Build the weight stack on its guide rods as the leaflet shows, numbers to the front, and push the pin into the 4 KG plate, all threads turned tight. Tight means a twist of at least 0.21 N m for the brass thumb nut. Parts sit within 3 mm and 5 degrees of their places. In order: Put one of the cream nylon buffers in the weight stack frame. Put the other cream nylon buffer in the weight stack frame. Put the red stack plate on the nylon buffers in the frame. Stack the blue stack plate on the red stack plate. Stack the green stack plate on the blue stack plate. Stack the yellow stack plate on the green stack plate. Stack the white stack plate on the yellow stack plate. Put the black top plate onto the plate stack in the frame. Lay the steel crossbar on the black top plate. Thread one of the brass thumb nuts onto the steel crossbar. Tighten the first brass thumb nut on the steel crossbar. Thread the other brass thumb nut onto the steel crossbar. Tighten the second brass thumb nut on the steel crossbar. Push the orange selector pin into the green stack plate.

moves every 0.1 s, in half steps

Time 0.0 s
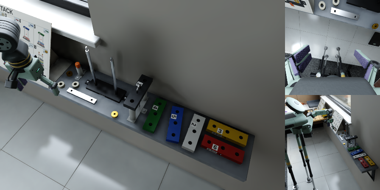C555 R417652361500600500597500476120e333615337

hold
B500498500
B500494499
B500489498
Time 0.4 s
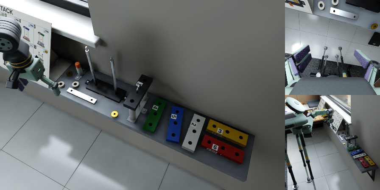C555 R419652360500600500597500476120e334615337

B499483497
B499477497
B499472496
B499468495
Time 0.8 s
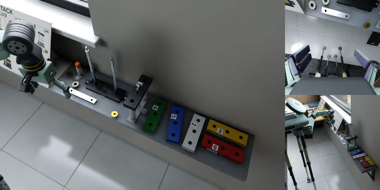C555 R430652357500600500597500475120e344616335

B499464494
B499461494
B499459494
B499457494
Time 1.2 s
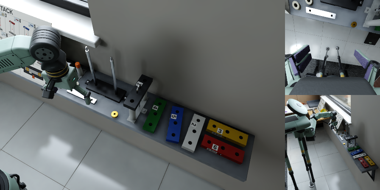C555 R449652352500600500596500473120e362615332

B499457493
B498456493
B498457493
B499460494
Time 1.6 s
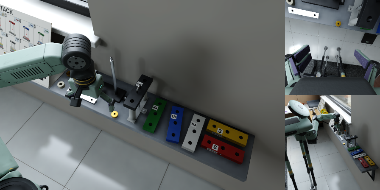C555 R469652345500600500596500471120e382615327

B499463494
B499466495
B499469495
B499473496
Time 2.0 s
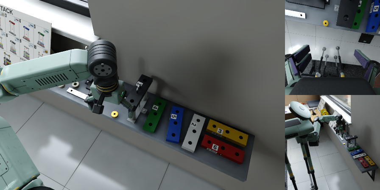C555 R484652340500600500595500470120e397615323

B499479497
B500484498
B500490498
B500495499
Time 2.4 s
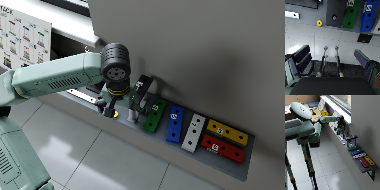C555 R491652338500600500595500469120e405615321

hold
hold
hold
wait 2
R500492500e500492500
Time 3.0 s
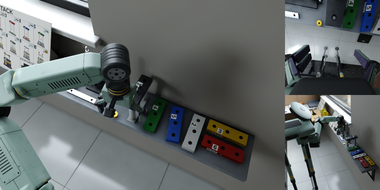C555 R491652338500600500595500469120e405615321

R500482500e500480500
R500476500e500474500
R500484500
R500494500
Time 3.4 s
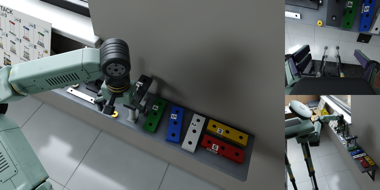C555 R491648338500600500595500469120e405612321

hold
hold
hold
E510500
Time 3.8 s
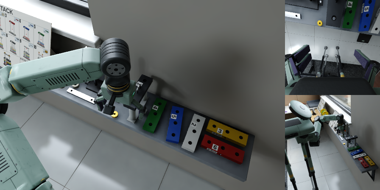C555 R491648338500600500595500469120e406612321

E533502
E560503
E575504
E566503
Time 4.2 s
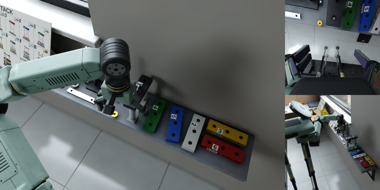C555 R491648338500600500595500469120e406612321

hold
hold
hold
hold
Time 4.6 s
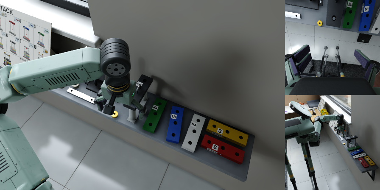C555 R491648338500600500595500469120e406612321

hold
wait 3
R501502497499500498500
R503504489495498496500
R505506481490494492500e490504494
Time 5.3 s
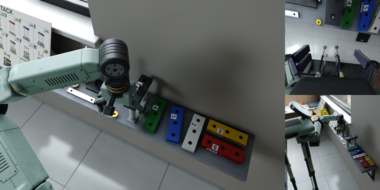C555 R491649336502600498596497471120e405612321

R505506474485492490500e485504490
R508508467480492486500e482510490
R512508458475490482500e476518486
R516504449472486480500e472520484
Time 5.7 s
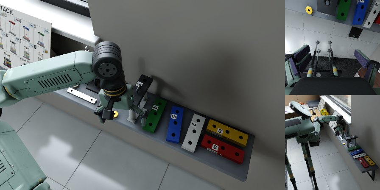C555 R493650329514598484596483479120e401614318

R518498443468482477500e470522481
R521490437461478474500e465526476
R524482435458476472500e460530472
R525470432452472470500e460532468
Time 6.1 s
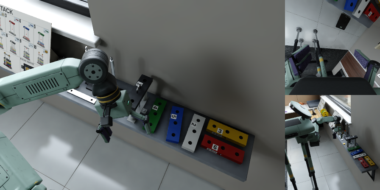C555 R498648315536586462593462502120e394619313

R528456433447470469500e458536464
R528440437440466468500e458536460
R526424445434464467500e457540455
R522410455429460465500e455548448
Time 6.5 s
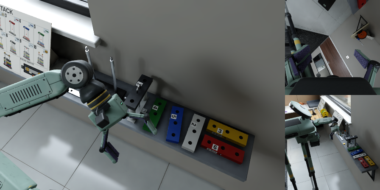C555 R504634303564554445577453543120e386625305

R517398469424460466500e455550443
R509388488418460467500e457550439
R497384506414462469500e463548438
R486384527407462469500e465556432
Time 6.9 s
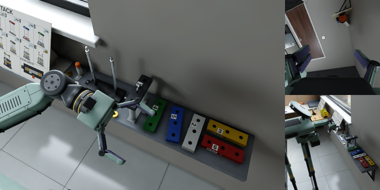C555 R505611301587504450549478584120e377634292

R476384546400462468500e467558429
R466398564399466471500
R461410583389470473500
R460432598381474475500e487534443
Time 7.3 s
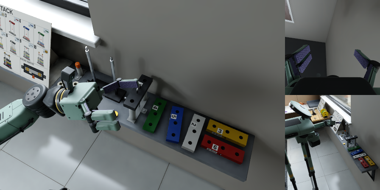C555 R498591315591462487529539587120e372645278

R470458606377480480500e489516453
R485486604376488487500e493506476
R499510596377494489500
R511530586381494491500
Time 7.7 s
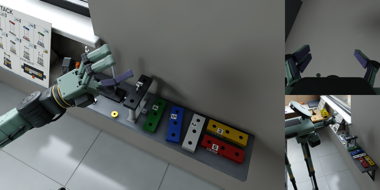C555 R496589336587462531530591528120e370644272

R523544570387494493500
R526554552392492494500e509474534
R525562539395490495500e508460530
R520564526403486497500e512458532
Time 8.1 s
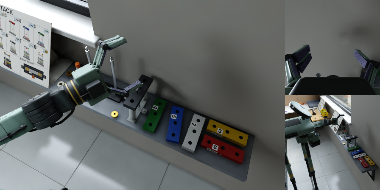C555 R501600347584492554535584458120e372639278

R515572514406482498500e514462536
R510572501413478498500e514460531
R503574489418474499500e518460531
R495572480423470504500e518460531
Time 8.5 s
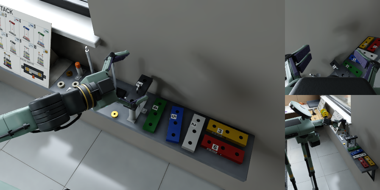C555 R502616346574528561547545424120e375632285

R489568474429468505500e518462531
R483564468437466507500e519462528
R477558465444466507500e518466522
R473550462451466511500e517470525
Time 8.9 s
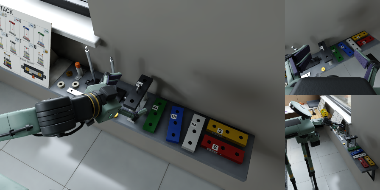C555 R498629339558557559565512425120e378625291

R470544462458466511500e519472524
R469536463463466512500e515472521
R467530464469468511500e516474516
R469524467474472511500e514478515
